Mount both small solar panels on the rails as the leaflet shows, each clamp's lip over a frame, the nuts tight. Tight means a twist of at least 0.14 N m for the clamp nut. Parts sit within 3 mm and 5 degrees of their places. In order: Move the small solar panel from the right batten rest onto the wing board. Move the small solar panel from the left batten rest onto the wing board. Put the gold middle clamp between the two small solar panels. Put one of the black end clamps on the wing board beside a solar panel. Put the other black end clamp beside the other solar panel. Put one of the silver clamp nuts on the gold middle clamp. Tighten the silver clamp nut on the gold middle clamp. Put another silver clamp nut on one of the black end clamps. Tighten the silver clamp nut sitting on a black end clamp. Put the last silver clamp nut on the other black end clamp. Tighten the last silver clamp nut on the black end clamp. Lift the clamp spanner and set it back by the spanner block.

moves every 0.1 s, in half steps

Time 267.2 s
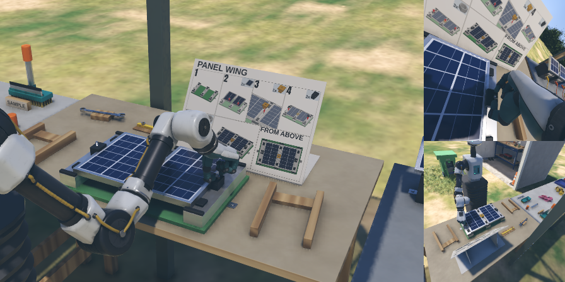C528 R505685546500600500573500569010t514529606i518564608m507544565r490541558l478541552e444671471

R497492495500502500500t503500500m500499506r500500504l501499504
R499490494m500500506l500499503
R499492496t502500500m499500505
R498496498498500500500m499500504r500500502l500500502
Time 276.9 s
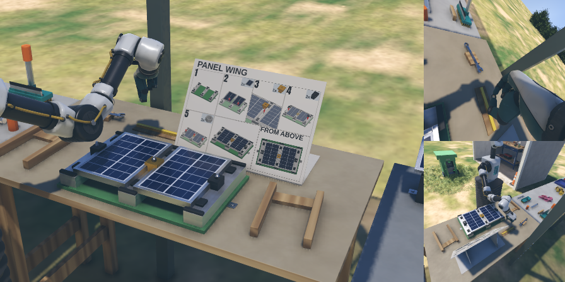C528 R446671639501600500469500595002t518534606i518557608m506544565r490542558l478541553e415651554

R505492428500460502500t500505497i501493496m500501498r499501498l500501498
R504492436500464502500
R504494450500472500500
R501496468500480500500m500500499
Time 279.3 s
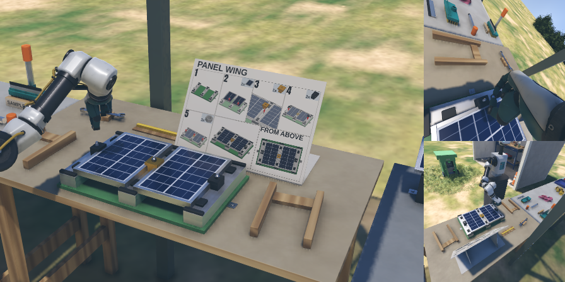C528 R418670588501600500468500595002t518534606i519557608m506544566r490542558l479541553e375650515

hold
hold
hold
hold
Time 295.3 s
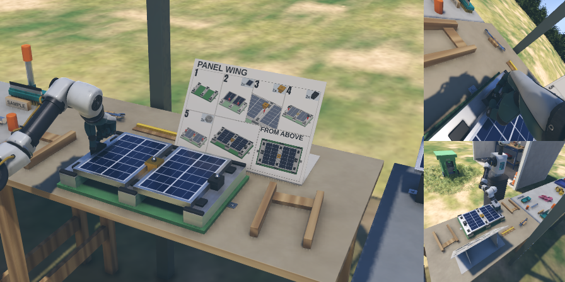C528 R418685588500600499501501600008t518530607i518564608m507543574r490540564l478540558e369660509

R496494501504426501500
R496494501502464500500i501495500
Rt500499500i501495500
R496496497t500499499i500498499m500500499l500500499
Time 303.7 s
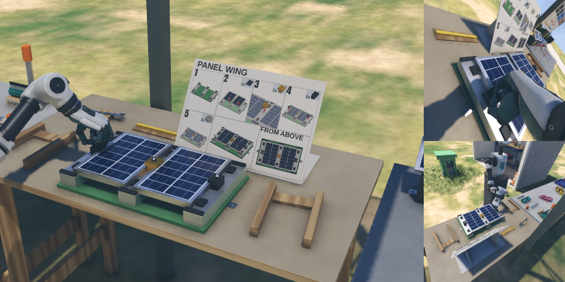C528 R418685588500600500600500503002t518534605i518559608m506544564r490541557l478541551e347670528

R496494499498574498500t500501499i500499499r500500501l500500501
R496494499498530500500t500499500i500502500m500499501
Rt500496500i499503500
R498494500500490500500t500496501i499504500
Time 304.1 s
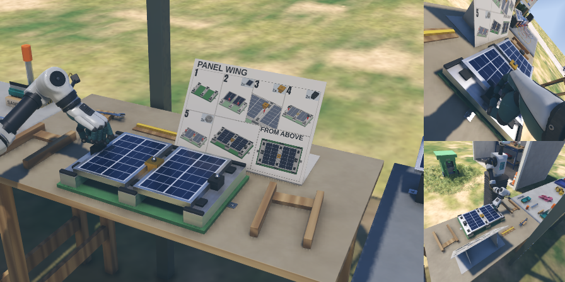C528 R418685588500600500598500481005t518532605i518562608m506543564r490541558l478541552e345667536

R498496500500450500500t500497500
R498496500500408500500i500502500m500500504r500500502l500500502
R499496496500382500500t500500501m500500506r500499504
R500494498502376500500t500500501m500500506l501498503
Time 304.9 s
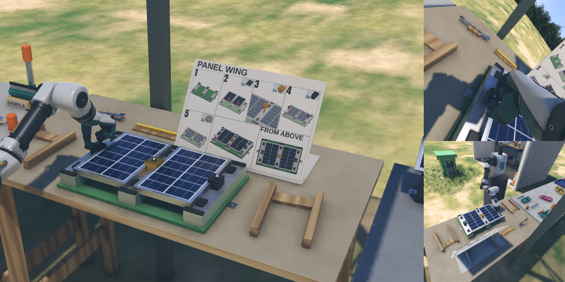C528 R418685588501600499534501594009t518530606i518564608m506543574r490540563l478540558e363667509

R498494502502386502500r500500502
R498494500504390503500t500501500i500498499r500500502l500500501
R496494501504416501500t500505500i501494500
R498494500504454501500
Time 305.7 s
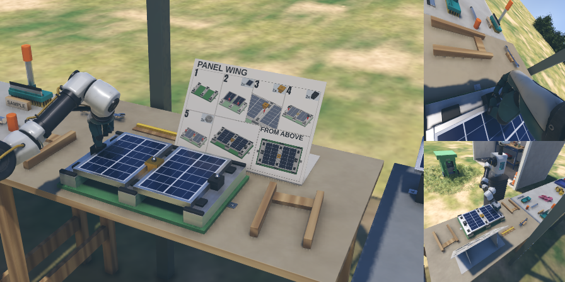C528 R418685589500600501468499595003t518534606i519561608m506543574r490540566l478539559e372655514

Rt500505497i501491496
Rt500504498m500500497r500500497
Rt500505498m500500497r500500497l501500498
R499496496498510500500m500500497l500500498
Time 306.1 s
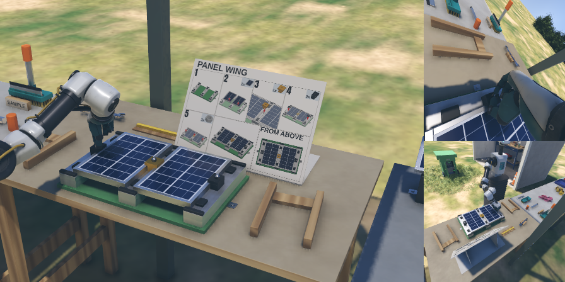C528 R418685589500600501468499595002t518534605i518560608m506543569r491540561l479539556e372655514

R499496496498546500500m500500497r500500497l500500498
R499498496498582500500m500500497r499500497l500500498
R499498496500604500500
R497498495500610500500m500500497r500501498l500501498
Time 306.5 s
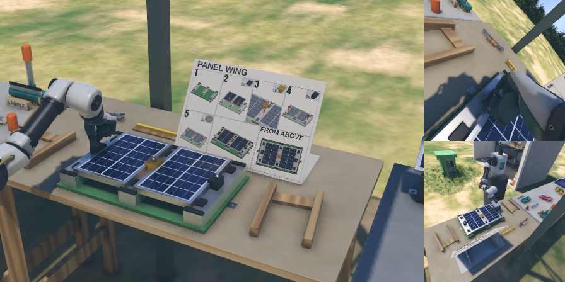C528 R418685589500600500512500599002t518535605i518560608m506543566r490540559l479540554e368662508

R497498495500614500500
R496498497500620500500
R496498497500624500500i502491496m500501499r499501499l500501499
R494498497500624500500
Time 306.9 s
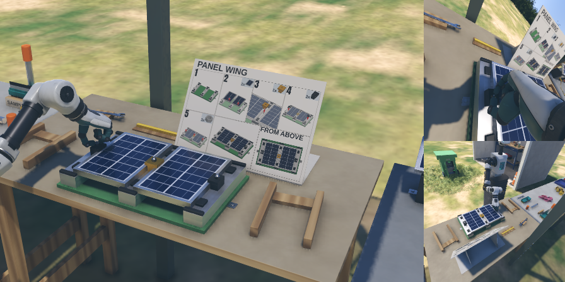C528 R418685588499600501585500552002t518534605i518559608m506544564r490541557l478541552e355671516

R494498499498624500500
R494498499498624500500i501493496m500501499r500501499
R494496501498596500500t500502499i500497498
R496496501498552500500t500499500i500501500m500499500r500499500
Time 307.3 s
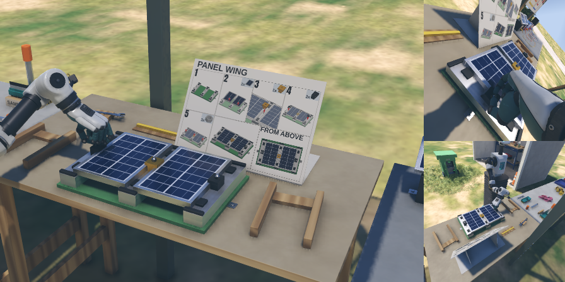C528 R418685588499600501599501487002t518534605i519559608m506545563r490542556l478541552e346668533

Rt500497501i500503500m500499501r500499501
R498494500t501495501i500504500
R498494500500472500500t501497500
R498494500500428498500t500499500i499503500m500500504r500500503l501498502
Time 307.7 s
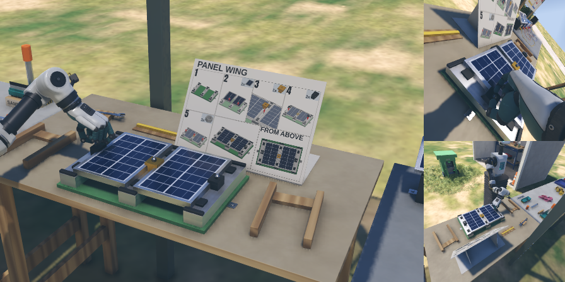C528 R418684588499600501600501492008t518530605i518563608m506544564r490541557l478541552e346667535

R499496496500392498500m500500506r500500504l501497503
R499494496502378498500m500499507r500499503l500499505
R500494498502374500500m500500506r500501504l500500504
R498496502502376500500t500500501m500500504r500500504l500500503
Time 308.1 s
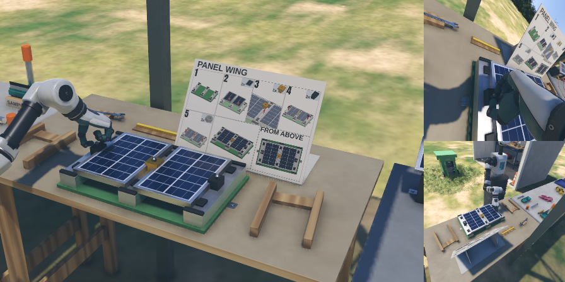C528 R418684588499600500574501567008t518530606i518565608m506543572r490541562l478539557e354671516

R498496502502380500500r500501503
R498494502502384500500i500499499m500500501r500500502l500500502
R498494502502386500500m500500501r500500502
R498494502502390500500
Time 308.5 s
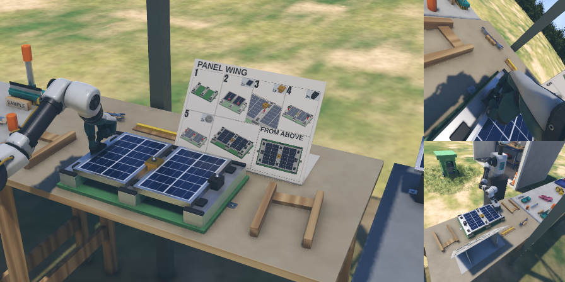C528 R418685588500600499505501600008t518530607i518564608m506543574r490541565l478539559e367662508

R498496502504400501500t500505500i501495500r500499501
R498496502504436503500
R496496499500474502500i501495500
R496496497i500501500
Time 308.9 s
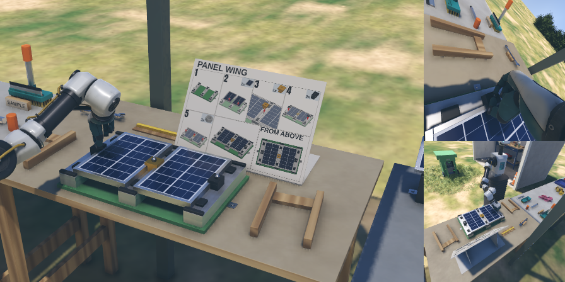C528 R418685589500600500468500595002t518534607i518560608m506543574r490540566l478539559e372655515

R496496497500500500500t500499499i500498499
Rt500501497i500495497m500500498r500500497l501500498
R498496498500510500500t500504496i501492496m500500497
R498498498498544500500m500500497r500500497l501501497
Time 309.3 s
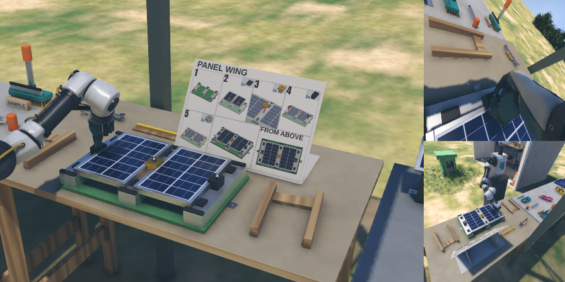C528 R418685589499600500472500596002t518535605i518560608m506543572r490540564l479539557e372655514

R499496496498582498500t500505499i501492497m500500497r500500497
R497496495500604498500m500500497r500500497l501500498
R497498495500610498500m500500497r500500497l500500498
R496498497500614500500i502492496m500500497r500500497l500500498
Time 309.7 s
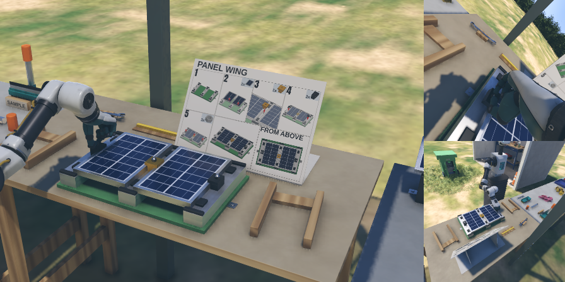C528 R418685588500600499539501592001t518536605i518560609m507543568r490540560l479540554e365664508

R496500497500620500500m500500497l500500498
R496500499500624500500m500500497r500501497l500501498
R496500499498624498500
R494500499498624500500m500501498l500501498
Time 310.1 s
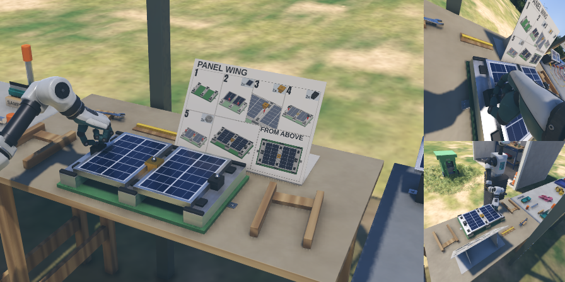C528 R418685588499600500594501534001t518535605i519559608m507543565r490541557l478541552e352671521

R494500499498624500500r500501499
R496498501498596498500t500502499i500497498l500500499
R496496501498550498500t501500500i500501500m500499501r500500501l500500501
R496496499498516498500t501498500i500503500r500499501
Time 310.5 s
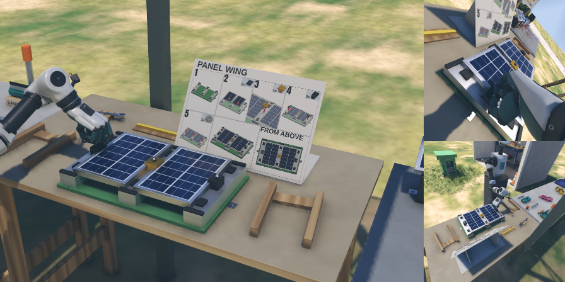C528 R418685588499600501598501481002t518535605i519560608m507544564r490541557l478541552e346667535

R498494498t501496500i500504500
R498494500500472500500t500496500
R498494500500428502500i499503500m500500503r500500502l500500502
R499496496500392500500t499499501m500500506r500500504l500500503
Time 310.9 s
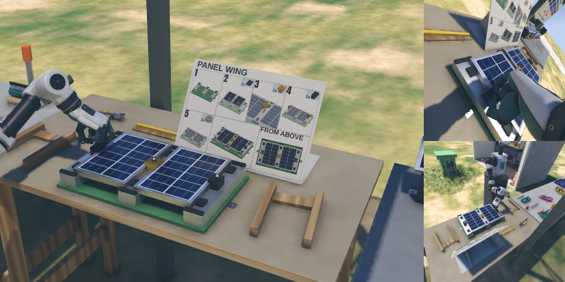C528 R418685588499600499599501510008t518530605i518564608m507543567r491540559l478541553e346669531

R501496496502378500500m500500506r500499504l501498505
R500496498502376500500t500500501i500500499m500500506r500500506l500499503
R500494502502376500500
R497494504502378500500l500500502
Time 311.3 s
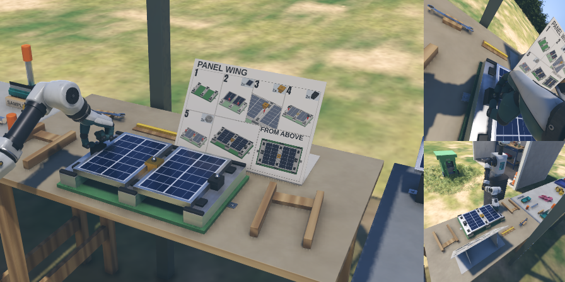C528 R419685588500600498567501574008t517530606i518564608m507543573r491540565l478540557e358669513

R496494501502380500500
R498494502504384503500
R498494500504388503500
R498494502504404503500t500505500i500495500l501499501
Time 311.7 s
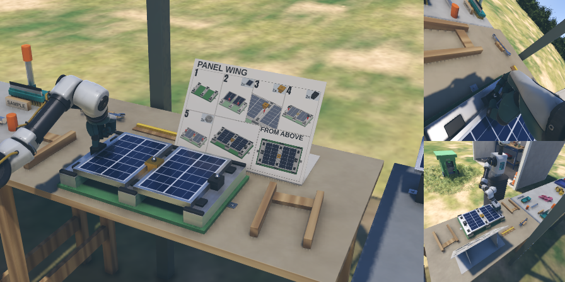C528 R419685588500600499495501600008t518530606i518564607m507543574r491540566l478540559e370659510

R498496502502438500500
R496498499502474500500
R496498497i500501500
Rt500498499i500499499
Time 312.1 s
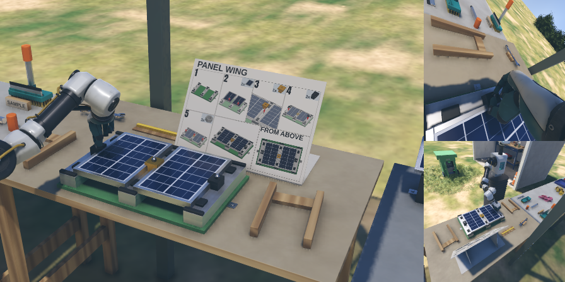C528 R418685588500600500468500595002t517535606i518561608m507543574r491540566l479539560e372655514

Rt501500498i501496498m500501499r499500499l500501499
Rt500503497i501493497m500500497r499500497l500500497
Rt500504498i501493497m500500497r500500497
Rt500504499i501492497m500500497r500500497l501500497
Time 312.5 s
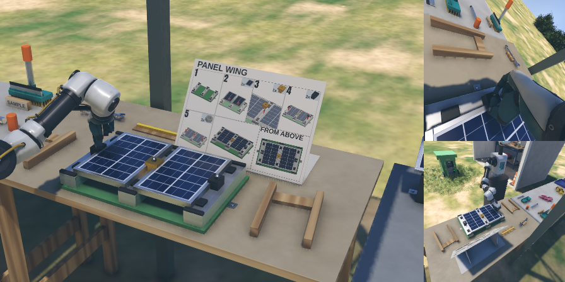C528 R418685589500600500468500595002t518535604i518560607m507543571r490540563l479539557e372655515

R499496496500502500500m500500497r500500497
R499496496500530500500m500500497l501501498
R499498496498568500500t500504498m500500497r500500497l500500498
R497498495498598500500m500500497l500500498
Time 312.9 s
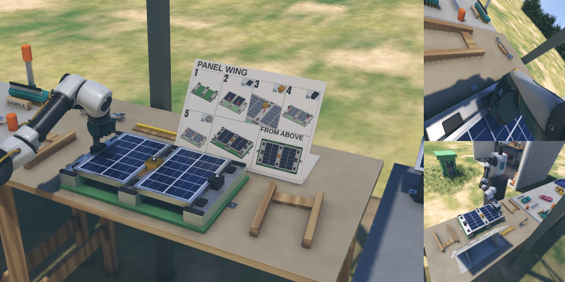C528 R419685589500600499496501600001t518535605i518560608m507543567r490540560l479540554e370658511

R497498495500608500500m500500497r500501497l500500498
R496498497500612498500t500504499m500500497l500501498
R496498497500618498500m500501498r500501498
R494498497500622498500r500501499l500501499
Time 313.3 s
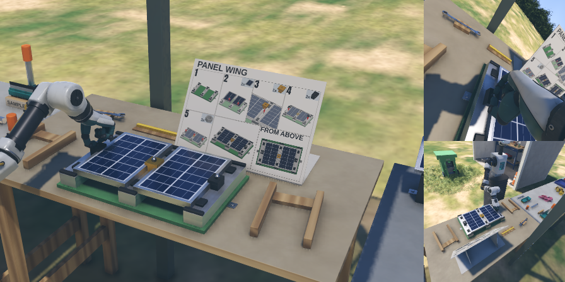C528 R418685588499600500567501574001t518535605i518559608m507544564r490541557l479540552e360668511

R494498499500624498500m500501499r500501499l500501499
R496498499498624500500
R496500499498624500500
R496498499498610498500t500503499i501495497
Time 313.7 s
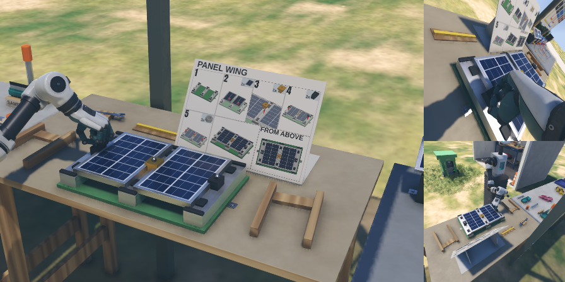C528 R418685588499600501600501501002t518535605i518559608m507545563r490542556l478541551e348670529

R496496501498568498500t500501500i500499500
R496496501498528498500t500499500i500502500
R496494499500506500500t500496501i499504500
R496494499500488500500i500504500
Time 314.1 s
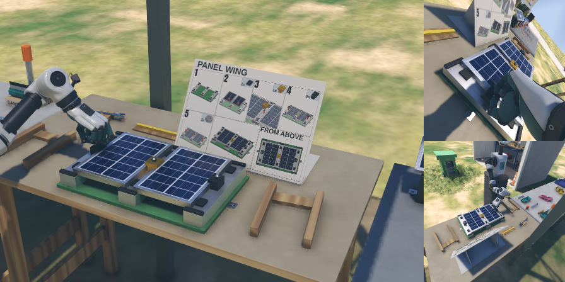C528 R418685588499600500598501481006t517532606i518562608m507545563r490542556l478541551e345667536

R498494500500446500500t500498500i499504500m500499502r500499502l500499501
R500496498500406500500t500499500i500502500m500499506r500498503
R501496496500382500500m500498507r500499506l501498505
R500494498502376500500m500499507
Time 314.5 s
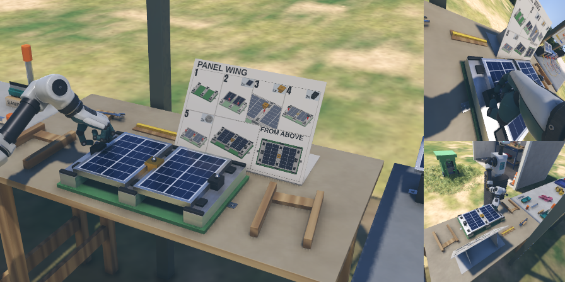C528 R418685588499600499591501542008t517531606i518564608m507543569r490540561l479539554e350671524

R498494500502374500500m500500505r500500503
R498494502502376500500r500500502l500500502
R498494502502378500500m499501502r500500502l500500502
R498494502504382503500
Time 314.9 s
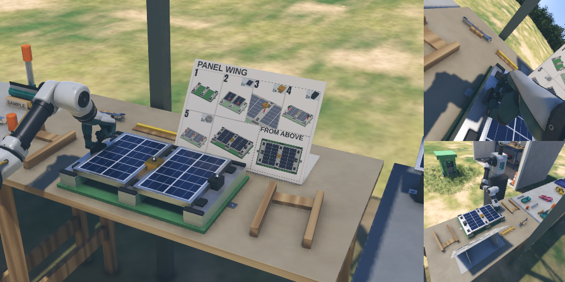C528 R418685588500600498540502592008t517531606i518564608m506543573r490540564l479539557e363666509

R498494502504386503500r500500502l500500502
R498496502504394503500t500503501i500496500m500500501l500500502
R496496501504424501500t500504501i500494500
R496496501502462500500t500504500
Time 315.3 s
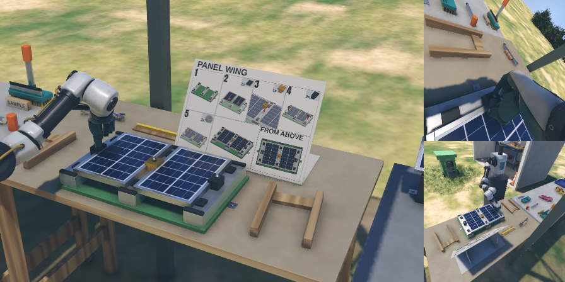C528 R418685589500600500470500595003t517533607i518561609m506543574r490540566l479539560e371656514

Ri501494500
R498496498500498500500t500499500i500499499
Rt501499499i501497498m500500499l500500499
R498498498500504500500t501502498i501494496m500500497r500500497l501500497
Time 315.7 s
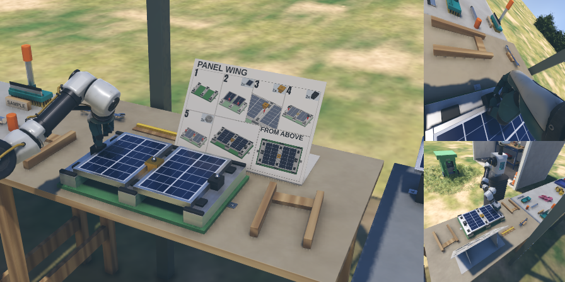C528 R418685589500600500468500595003t518533606i518560608m506543574r490540566l478539559e372655515

R498498498500534500500t501505497i502492496
R497496495500572500500i501493496m500500497r500500497l501501497
R497496493500598500500t500506498i501492496m500500497r500500497l501500497
R495496495500608500500m500500497l500500498
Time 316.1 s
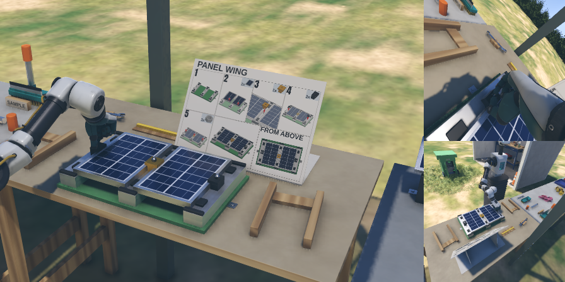C528 R418685589500600500506500600001t518535605i518559608m506543570r491540562l479540556e369661508

R494498497500616500500t500504499m500500497r499500497l500500498
R494498497500620498500m500500497r499500497l500500498
R494498497498624498500i502491495m500500497l500501498
R494498499498624500500m500500497r500501498l500501498
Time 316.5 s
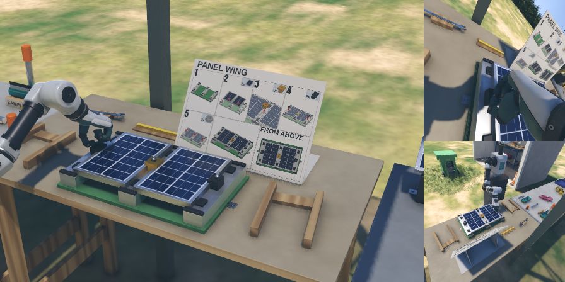C528 R418685588499600500582501558001t518535605i518559609m506543566r490540558l479540553e356670515

R494498499500624500500
R494498499500624498500m500501498r500501499l500501499
R494496499498608498500t500503499i501495497
R494496501498566498500t500501500i500499500m500500501l500500501
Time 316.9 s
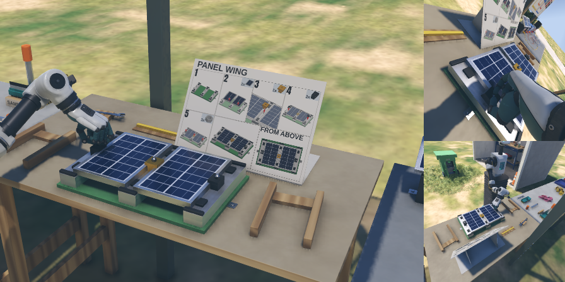C528 R418685588499600501599501486002t518535605i519559609m506544563r490541557l478541552e346668533

R496494501498526500500t500498500i500502500r500499501l500499501
R496494499t500496501i499504500
R498494500500484500500t500495501i499504499
R498494500500440500500t500498500i499504499m500500502r500500501l501500501
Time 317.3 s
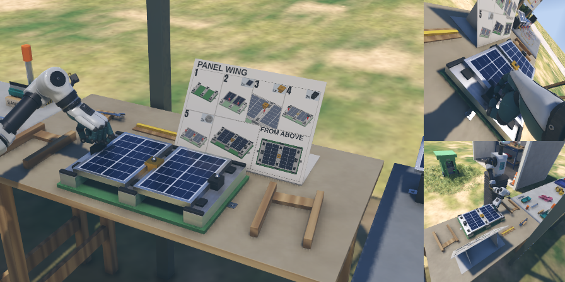C528 R418685588499600500599501488008t518531606i518563608m506544565r490540558l478540553e345667535

R500494498500402500500t500499500m500499505r500500503l500500503
R501496496500382498500i500501500m500500506r500499504l500500503
R500496498502376498500m500500506
R498496500502376500500i500499500r500500502l500500502
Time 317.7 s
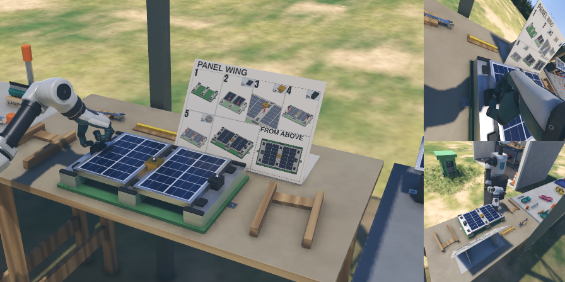C528 R418685588500600499578501562008t518531606i518565608m506543572r490539562l478540556e353671519

R498494502502378502500r500500502
R498494502502380502500m500500502r500500502
R498492502504382501500r500500502l501500502
R498494500504386501500
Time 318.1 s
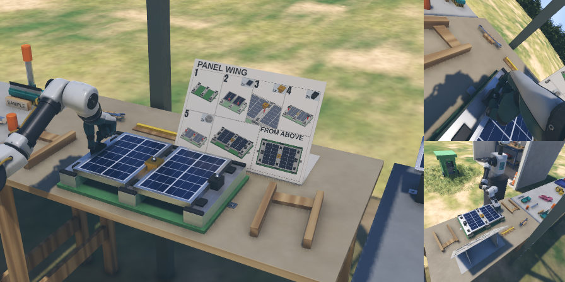C528 R418685588500600498520502598008t518530606i518564608m506543574r490539564l478540557e366663508

R498496500504394503500t500504501i501495500r500501502l501499502
R498496502504428503500
R498496502502466500500t500504500i501495500
Ri500499500
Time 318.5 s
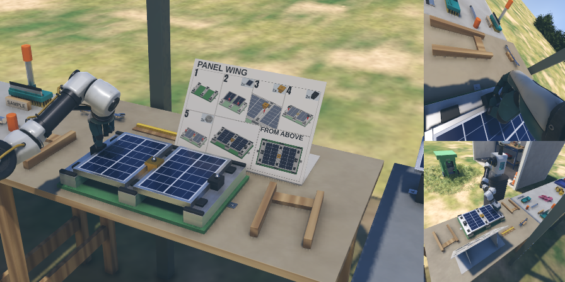C528 R419685589500600500468500595002t518534607i519560608m506543574r490540566l479539559e372655515

Rt500498499i500499499
Rt500500499i500496498m500500499r500500499l500500499
R496498497t500503497i501493496m500500497r500500497l500500497
Rt500505497i501492496l501500497
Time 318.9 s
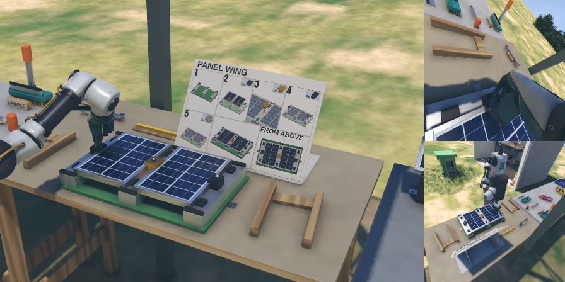C528 R418685589500600500468500595002t518534605i518559608m506543572r490540564l479539557e372655515

Rt500505498i501492496m500500497r500500497
Rm500500497r500500497l501501498
R499496496500518500500m500500497l500500498
R499498496500556500500m500500497r500500497l500500498
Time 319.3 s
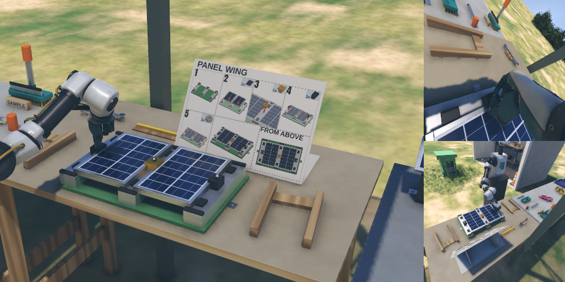C528 R418685589500600500471500596001t518535605i518559608m506543569r490540561l479540555e372656514

R497498495500590500500m500500497r500500497l500500498
R497498495500606500500
R494498497500612500500i502492496m500500497r500501498l500501498
R494498497500616500500
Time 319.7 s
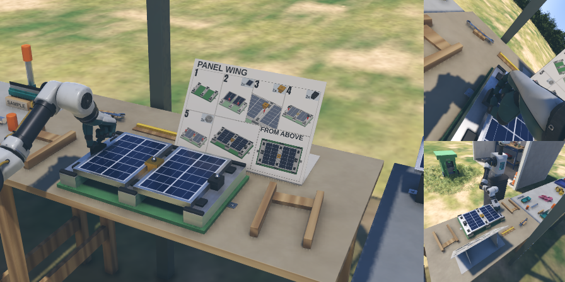C528 R418685588500600500544500590001t518535605i518559608m506543565r491540558l479540552e364665508

R494498497500618498500
R494498497500620498500m500501498r499501499l500501499
R494498499500622498500
R494498499498624500500
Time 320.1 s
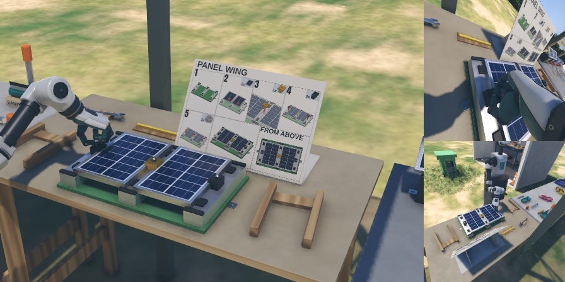C528 R418685588500600501595500530001t518535605i519559608m506544563r490541557l478541551e351671521

R494498501498622500500t500503499m500501500r500501499
R494498501498586498500t500502500i500497499
R496496501498542498500t500499500i500501500m500499500r500499500
Rt501497500i500503500m500499500r500499501
